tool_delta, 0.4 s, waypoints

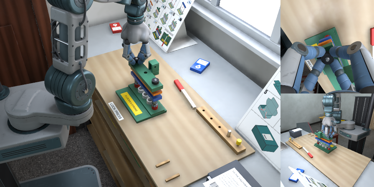R -25 656 958, -1 100 0, 75 1 -66, 20, tips 0 -19 157, 19 0 156, 0 20 157, -19 0 157. Base. Camera 826, -1 66 75, 100 2 0

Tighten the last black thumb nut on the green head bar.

R500501500500500502502t500498500i502500500m500502500r498500500 B500500500
